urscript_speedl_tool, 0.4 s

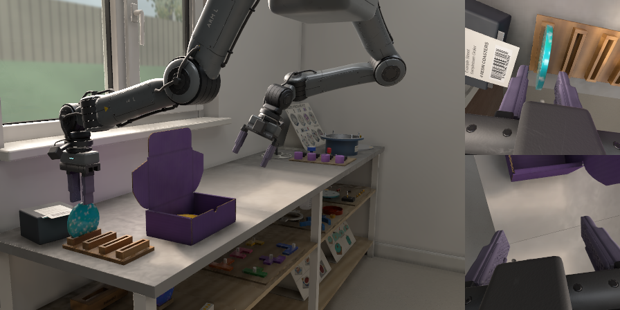R 56 244 1409, -43 89 -11, -82 -34 46, 94. L -387 307 1136, 0 100 -1, 86 0 -50, 36. Base. Camera 430, 0 17 99, 100 0 0

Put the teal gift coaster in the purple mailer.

speedl(in_tool([0.000, 0.000, 0.000, 0.00, 0.00, 0.00]), a=5) # right
rq_move(0) # right
speedl(in_tool([-0.002, 0.000, 0.057, 0.00, 0.00, 0.00]), a=5) # left
rq_move(246) # left
set_base([0.000, 0.000, 0.000])
